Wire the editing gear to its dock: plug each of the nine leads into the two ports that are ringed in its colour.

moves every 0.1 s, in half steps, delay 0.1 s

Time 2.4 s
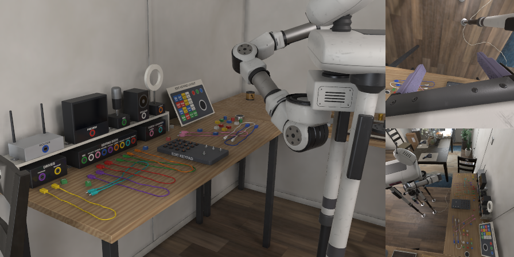C518 R632582638500600500483500401110e551556614

hold
B503500496
B512499484
B525498468
B537497452
B546496441
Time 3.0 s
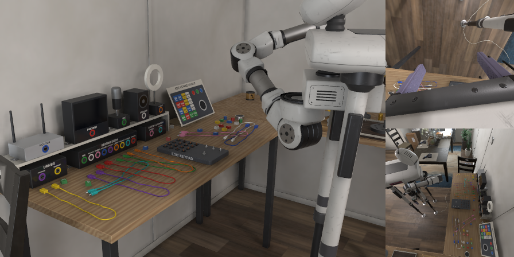C518 R632582641500600500476500403110e549556624

B552495433
B555495429
B555494429
B551495434
B544496443
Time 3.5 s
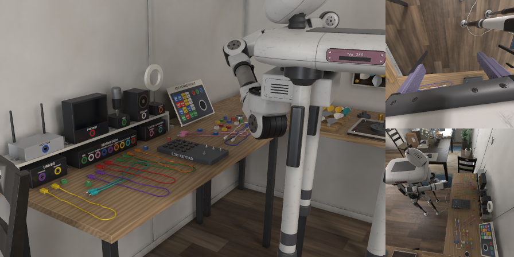C518 R631582652500600500453500412110e547556655

B534497455
B522498470
B510499486
hold
hold
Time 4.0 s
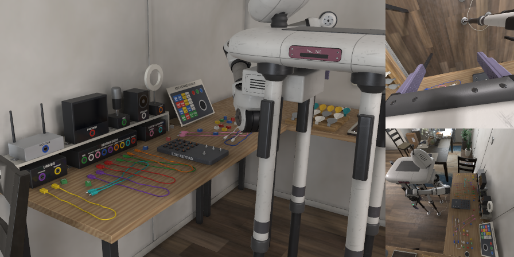C518 R633582655500600500444500417110e548556667

hold
hold
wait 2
R500496500
R500486500e500486500
R500472500e500470500
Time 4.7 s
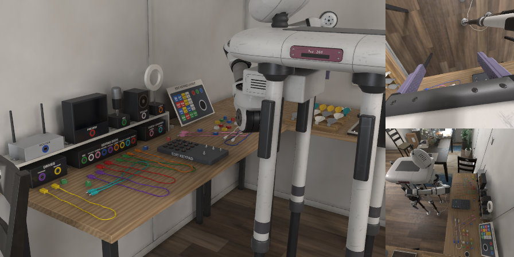C518 R633581655500600500445500417110e548555667

R500458500e500458500
R500448500e501452498
R500446500e501452498
R500450500e501454498
R500458500e500458500
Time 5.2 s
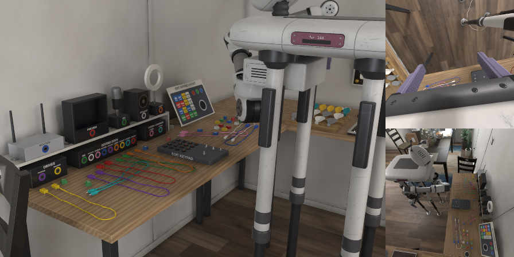C518 R633570655500600500444500417110e549543667

R500458500e500458500
R500460500e500460500
R500462500e500460500
R500464500e499462502
R500472500e498464504
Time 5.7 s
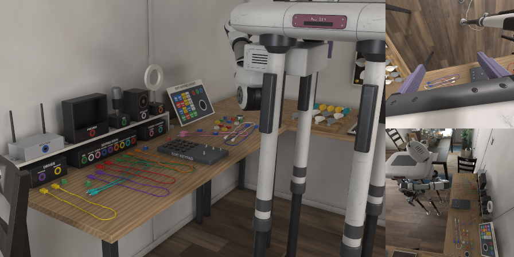C518 R633559655500600500444500417110e549532667

hold
hold
hold
hold
hold
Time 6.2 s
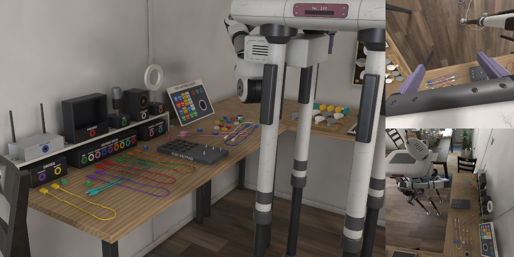C518 R632557655500600500445500417110e548530667

E502501
E519507
E548517
E580528
E601536
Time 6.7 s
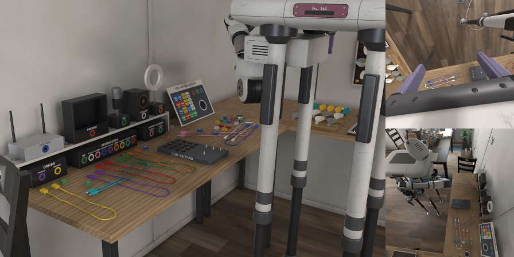C518 R633557655500600500445500417110e548530667

E603537
E583530
hold
hold
hold
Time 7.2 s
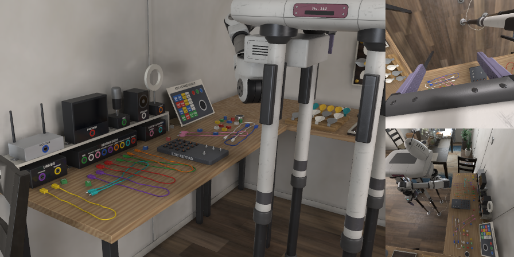C518 R633557655500600500445500417110e548530667

hold
hold
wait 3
R499502498497500499500
R499504496494498499500
R499508491491496497500e488502501
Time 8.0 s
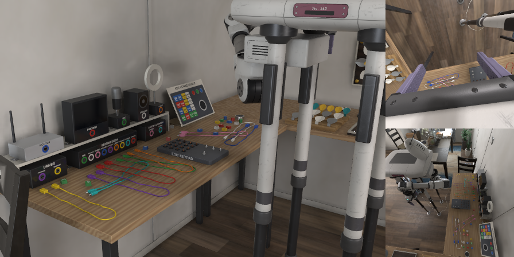C518 R632557654501600498445498416110e548531667

R498510487487494494500e480500499
R495512482481490493500e473504499
R496514476476488492500e468508499
R496514472472486490500e463510498
R497512466466482489500e457512497
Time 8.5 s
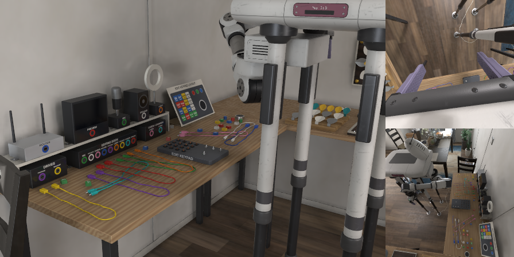C518 R632561649509597478453485413110e541532667

R496508462461478488500e452514496
R497502459455474487500e448516494
R499492460452468486500e443518490
R501484461447464485500e438520486
R504474466442460486500e434520484
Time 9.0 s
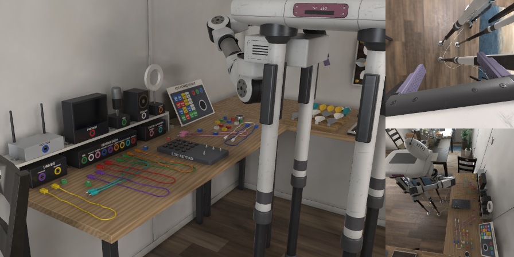C518 R631559638531578446473452416110e527536665

R507462474435454486500e431522479
R508450487431450486500e427524474
R508440504426444487500e423526467
R507432524423440489500e421526461
R505432547418436489500e421526454
